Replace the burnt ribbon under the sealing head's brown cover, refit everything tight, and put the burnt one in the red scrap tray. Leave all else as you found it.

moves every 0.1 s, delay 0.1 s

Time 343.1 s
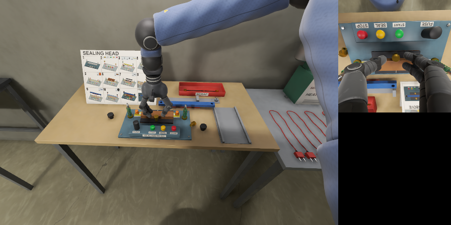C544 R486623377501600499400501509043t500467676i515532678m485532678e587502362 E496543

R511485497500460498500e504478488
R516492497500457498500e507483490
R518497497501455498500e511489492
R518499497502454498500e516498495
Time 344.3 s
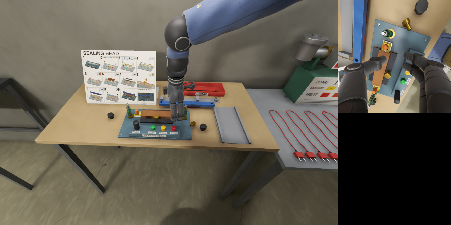C544 R508621375498600510526510404043t500467676i515532678m485532678e604486349 E496543

R518503497502456501500
R518504497502456501500e534509488
R517503498502456502500e533508487
R518503498501456502500e531508487
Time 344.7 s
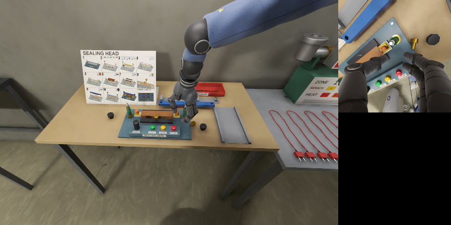C544 R516624374490599508578513439043t500467676i515532678m485532678e617488344 E496543

R518503498501456502500e528508488
R518504498500457502500e524508490
R517503498500457502500e519506491
R517504498500456502500e513504493
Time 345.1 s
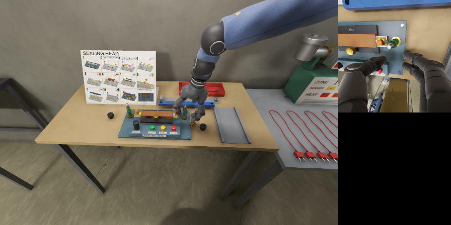C544 R524626374484599500599516498043t500467676i515532678m485532678e627491339 E496543

R517505498499456502500e508501496
R515507499499459502500e506511503
R510508500499463502500e509527510
R506508499499473501500e509530511
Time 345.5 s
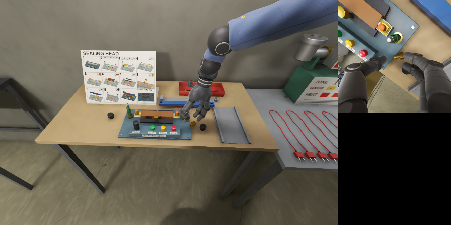C544 R531629373483598489581520555043t500467676i515532678m485532678e631492337 E496543

R502503499500486500500e505517506
hold
R498498498
hold
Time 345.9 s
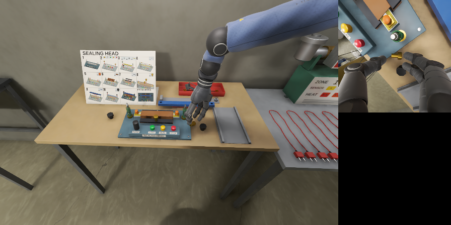C544 R532630373485598486570521569043t500467676i515532678m485532678e633499340 E496543

hold
hold
R498503499500498500500
R497507498500497500500
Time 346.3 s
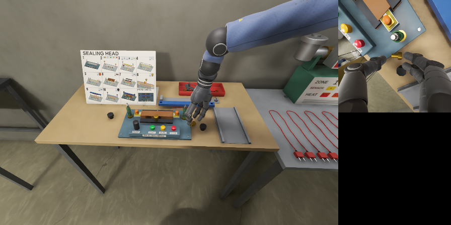C544 R532630373485598486570521569043t500467676i515532678m485532678e633499340 E496543

R497511498500496500500
R498511499500497500500
R499511499500498500500
R499509499
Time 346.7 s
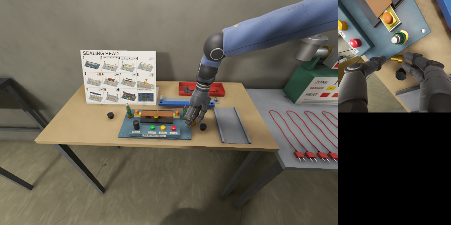C544 R531635373486598484566521572043t500467676i515532678m485532678e631502342 E496543

R499505499
R499501499
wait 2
Rt500504500i500496500m500496500
hold
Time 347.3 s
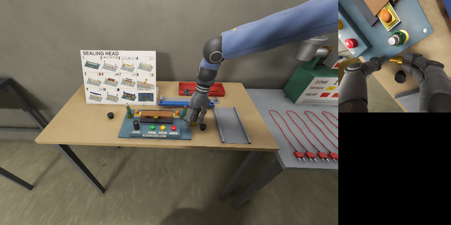C544 R531638373486598485566521572042t500467676i515532678m485532678e631503343 E496543

Rt500504500
Rt500504500i500496500m500496500
Rt500504500i500496500
Rt500504500m500496500
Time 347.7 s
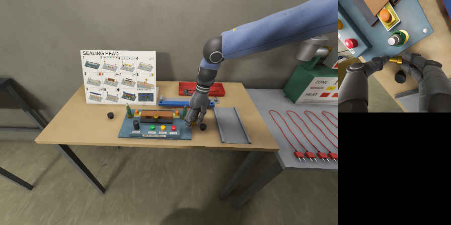C544 R531638373486598484566521572032t500473676i515527678m485527678e631503343 E496543

Rt500504500i500496500m500496500
Rt500499500i500496500m500501500
Rt500502499i500499500m500499500
Rt500506498i500497499m500496499
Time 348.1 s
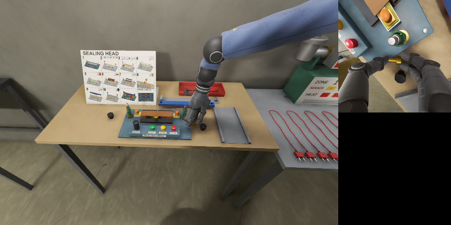C544 R531638373486598484566521572029t500474677i515524678m485526678e631503343 E496543

Rt500509497i500496498m500494498
Rt500507498i500496499m500496499
Ri500495499m500495499
hold
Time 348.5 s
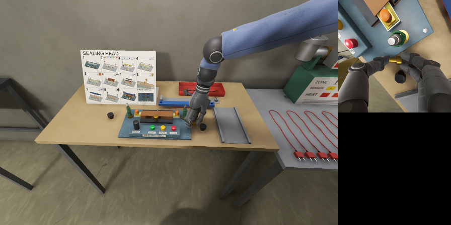C544 R531638373486598484566521572027t500476676i515525678m485525678e631503343 E496543

hold
R499493499501500499500i500495498
R500486500502499498500t500507498
R503482503504499496500i500494498m500494498
R506483508507499494500
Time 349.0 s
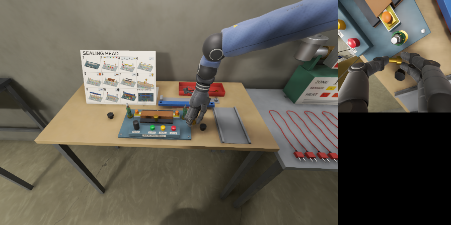C544 R531634373488598486566518573027t500476676i515525678m485525678e631501342 E496543

R511490515510499492500t500508498i500493498m500493498e495495501
R516498520512498490500t500509498e494502505
R517507520512498490500e489504508
R514510517511498490500
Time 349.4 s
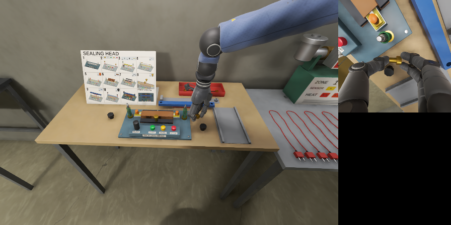C544 R538632381500600500565500576026t500476676i515524678m485525678e628498343 E496543

R507512509509499493500
R501511503506500496500
R500507499
hold
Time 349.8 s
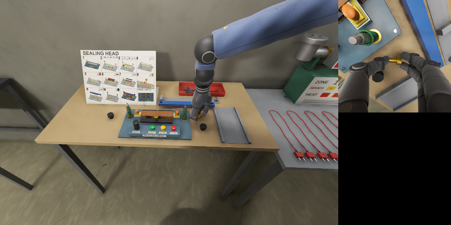C544 R541637384508599511564487576026t500476676i515524678m485525678e624498346 E496543

hold
hold
hold
R498500499
R499501499
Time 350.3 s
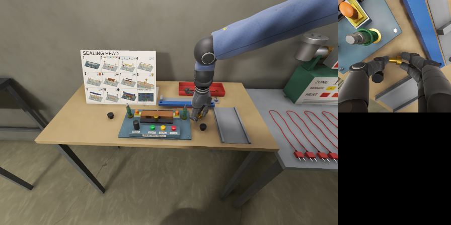C544 R541637384508599511564486576026t500476676i515524678m485525678e623499346 E496543

R499502499
R499502499
R499498499
hold
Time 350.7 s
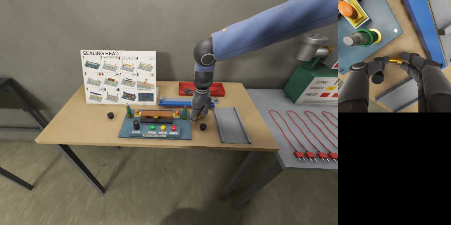C544 R541638384508599511564487576026t500477676i515525678m485525678e623499346 E496543

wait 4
R499499499t500507497
Rt500503499i500497499m500497499
Rt500499500i500501500m500501500
Rt500498500i500502500m500502500
Rt500497500i500503500m500503500
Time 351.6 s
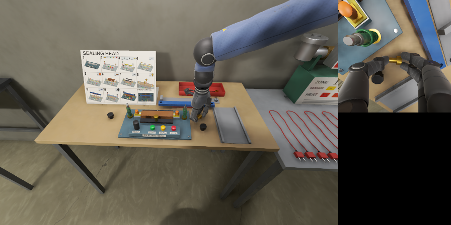C544 R541638384508599511564487576028t500476676i515525678m485526678e623499346 E496543

hold
Ri500501500
Ri500499500m500499500
R499498499
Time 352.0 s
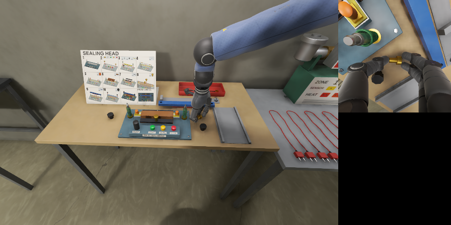C544 R541638384508599511564487576032t500474676i515528678m485529678e623499346 E496543

Rt500498501
R499497499t500497501
R499493499500501500500t500498500
R499488499501504500500
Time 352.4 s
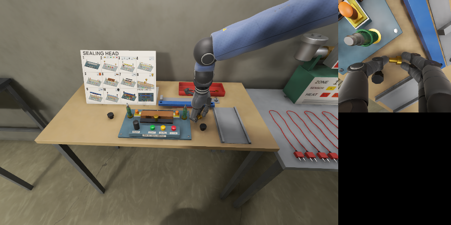C544 R541638384508599511564487576033t500472677i515527678m485527678e623499346 E496543

R501485499502512501500i500501500
R502484498502521502500
R506486498503531504500
R509490499504538504500e514502493
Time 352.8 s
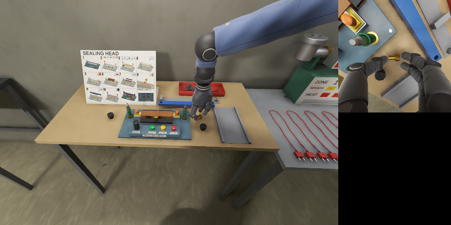C544 R541633384508599512576486564034t500471676i515527678m485527678e625497344 E496543

R512493499505542504500e513502493
R512495499505544504500e513505494
R513497498505544504500e514508495
R513497498505544504500e512507496
